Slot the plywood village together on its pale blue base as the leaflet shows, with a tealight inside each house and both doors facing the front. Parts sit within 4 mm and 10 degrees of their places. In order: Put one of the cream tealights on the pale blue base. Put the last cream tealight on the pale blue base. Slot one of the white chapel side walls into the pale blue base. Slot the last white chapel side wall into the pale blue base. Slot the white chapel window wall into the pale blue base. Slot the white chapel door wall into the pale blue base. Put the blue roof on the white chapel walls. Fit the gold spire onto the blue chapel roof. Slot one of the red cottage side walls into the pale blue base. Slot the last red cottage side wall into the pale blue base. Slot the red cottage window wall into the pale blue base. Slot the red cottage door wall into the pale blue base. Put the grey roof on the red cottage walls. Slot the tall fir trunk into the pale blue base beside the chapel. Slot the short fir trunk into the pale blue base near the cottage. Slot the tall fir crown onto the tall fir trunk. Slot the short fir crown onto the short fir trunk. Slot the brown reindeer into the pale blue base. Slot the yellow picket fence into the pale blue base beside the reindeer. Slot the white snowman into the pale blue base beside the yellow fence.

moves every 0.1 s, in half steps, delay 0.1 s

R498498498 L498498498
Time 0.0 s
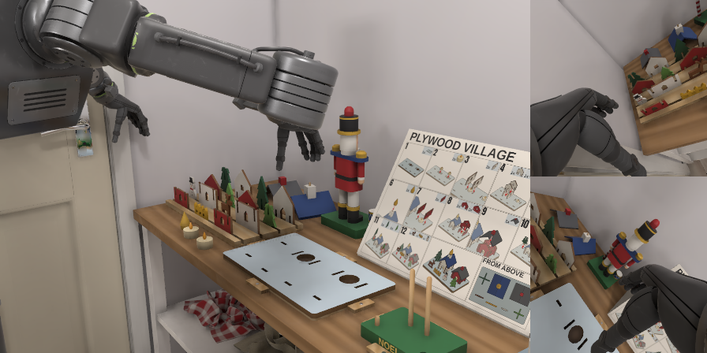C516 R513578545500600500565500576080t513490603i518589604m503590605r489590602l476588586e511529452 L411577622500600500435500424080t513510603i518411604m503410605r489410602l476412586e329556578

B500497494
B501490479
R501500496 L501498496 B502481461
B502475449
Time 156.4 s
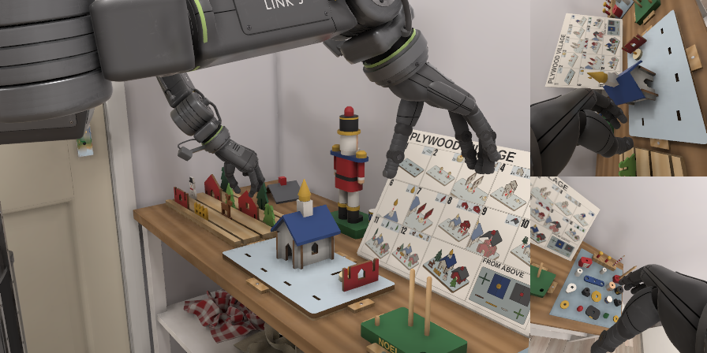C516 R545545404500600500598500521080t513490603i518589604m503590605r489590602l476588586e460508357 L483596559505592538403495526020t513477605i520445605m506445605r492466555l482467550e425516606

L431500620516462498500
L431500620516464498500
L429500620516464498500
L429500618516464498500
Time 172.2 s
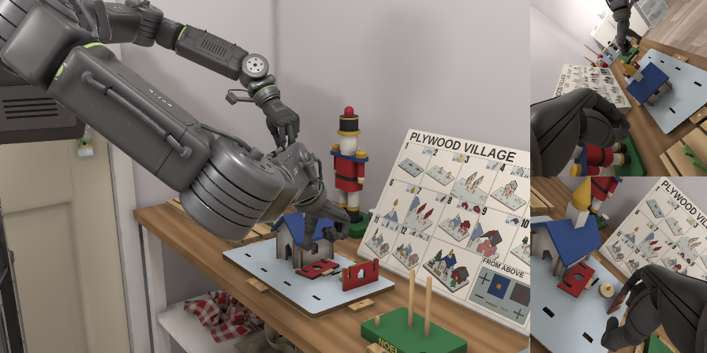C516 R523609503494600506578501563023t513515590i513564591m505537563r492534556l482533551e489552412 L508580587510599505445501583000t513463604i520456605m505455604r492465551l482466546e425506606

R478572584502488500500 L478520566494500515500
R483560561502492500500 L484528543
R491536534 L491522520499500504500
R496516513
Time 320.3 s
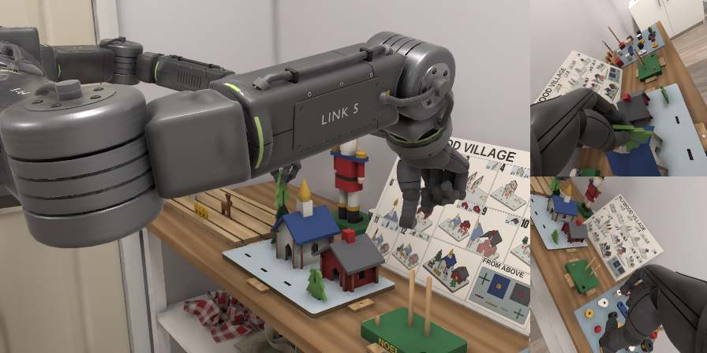C516 R543562408500600500555500583024t513514591i514565591m505536562r491534555l482533550e469527348 L507583531502600495415504552001t513469604i520455606m505455605r491465547l482465543e419526577

L533502388498540498500
L531504396498542498500
L528512407498536500500
L526522415498528498500
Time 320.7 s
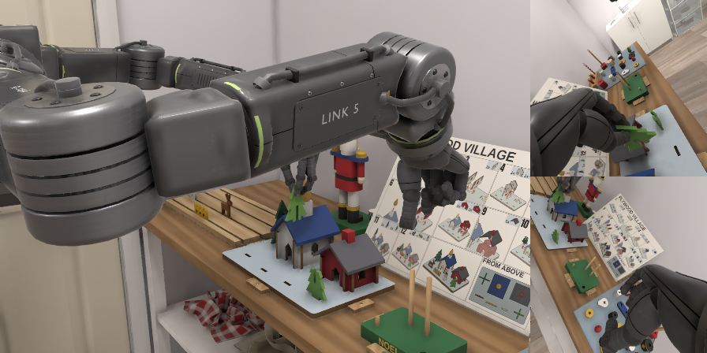C516 R543562408500600500555500583024t513514591i514565591m505536562r491534555l482533550e469526348 L514584512501600494429505571001t513469604i520455606m505455605r491465547l482465543e432528569

L521536428498520498500
L517544439500514498500
L513550452500510500500e532530457
L510550460500510498500i498509496m500505498r500499500e530526459
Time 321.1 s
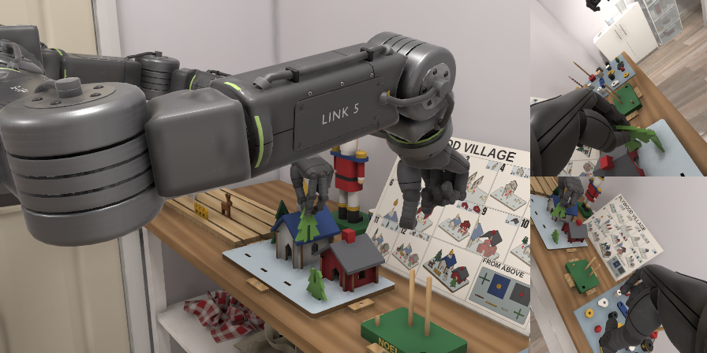C516 R543562408500600500555500583024t513514591i514565591m505536562r491534555l482533550e469526348 L518591499500600493439505579001t513469604i520455606m505455605r491465547l482465543e442535558

L509552466500510498500e523532462
L506546471500508498500
L503532481500506500500
L501516492
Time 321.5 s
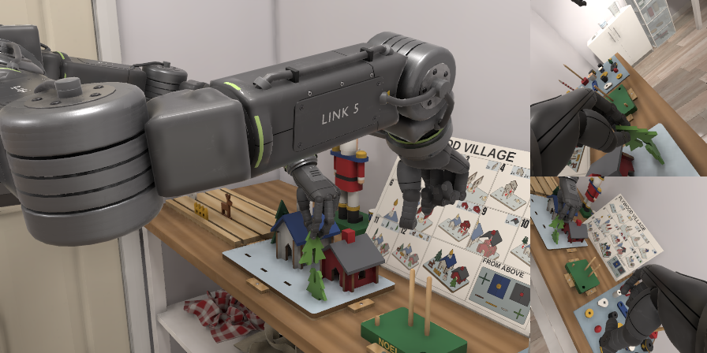C516 R543562408500600500555500583024t513514591i514565591m505536562r491534555l482533550e469526348 L520599494500600493443505582001t513469604i521456606m505454605r491464547l482465543e446540553

hold
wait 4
L496498503
hold
hold
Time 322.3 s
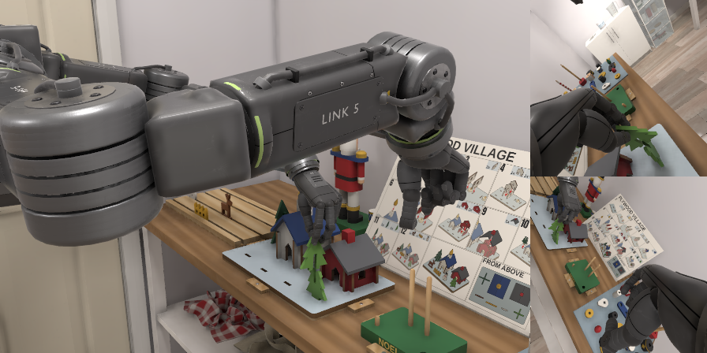C516 R543562408500600500555500583024t513514591i514565591m505536562r491534555l482533550e469526348 L520600494500600493443505582001t513469604i521456606m505454605r491464547l482465543e446540553

L496498503
hold
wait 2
L498500500501494492500
L498500500502488488500
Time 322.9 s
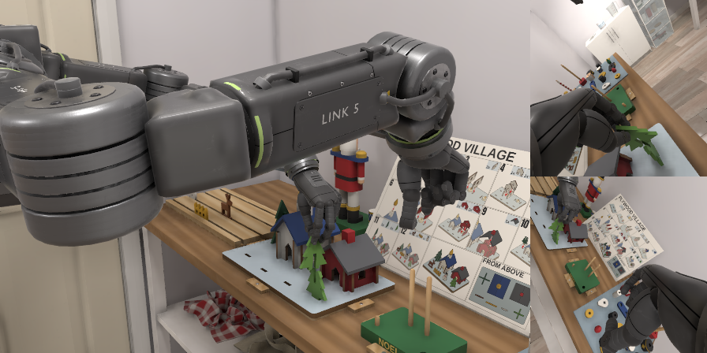C516 R543562408500600500555500583024t513514591i514565591m505536562r491534555l482533550e469526348 L520600494500600493443505582001t513469604i521456606m505454605r491464547l482465543e446540553

L496504501502488488500
L496508501501492492500
L496512501
L498514502
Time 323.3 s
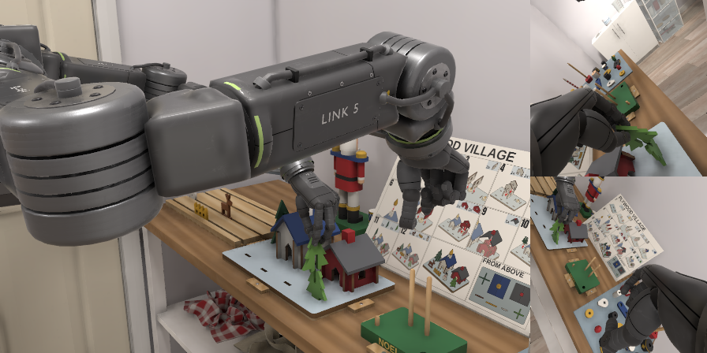C516 R543562408500600500555500583024t513514591i514565591m505536562r491534555l482533550e469526348 L520601494506600495439508579001t513469604i521456606m505454605r491464547l482465543e444539555

L498510502500500498500
hold
L496502501
L496502501
